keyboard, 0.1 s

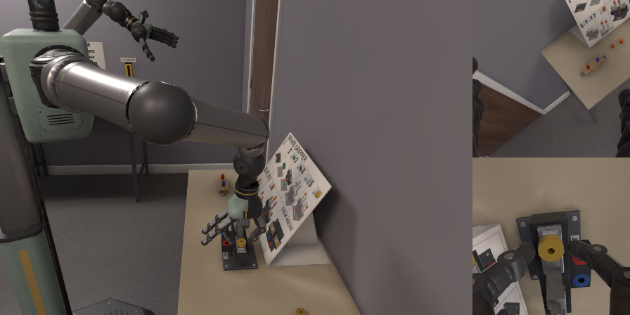R 33 552 684, -4 100 1, -100 -4 -6, 31, tips 0 -25 145, 23 101 130, 0 23 147, -23 101 130. L -296 130 1352, 80 57 -20, -47 38 -80, 126, tips 0 76 145, 23 -74 147, 0 -74 147, -23 -74 147. Camera 657, 1 41 91, 100 -3 0

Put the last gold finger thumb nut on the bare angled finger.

R> r6 s1 q1 l1 z6 thumb 0 -3 0 middle 0 4 0
